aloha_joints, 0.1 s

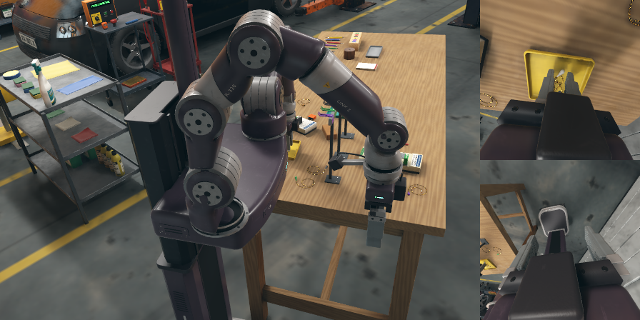R joints -8 2 27 105 0 46 8, 388 -141 353, 0 0 -100, 0 -100 0, 94. L joints 95 63 23 78 1 16 -99, 28 601 34, 0 0 -100, -5 -100 0, 24. Torso joints 885. Base. Camera 376 -827 978, -30 77 -56, 95 31 -9
[1.652, 1.092, 0.406, 1.358, 0.019, 0.280, -1.720, 0.26, -0.139, 0.029, 0.477, 1.831, 0.001, 0.805, 0.138, 1.00, 0.885, 0.000, 0.000, 0.000]

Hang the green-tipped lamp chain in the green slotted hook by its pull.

[1.651, 1.051, 0.413, 1.393, 0.018, 0.280, -1.621, 0.26, -0.138, 0.029, 0.477, 1.831, 0.001, 0.805, 0.137, 1.00, 0.885, 0.000, 0.000, 0.000]
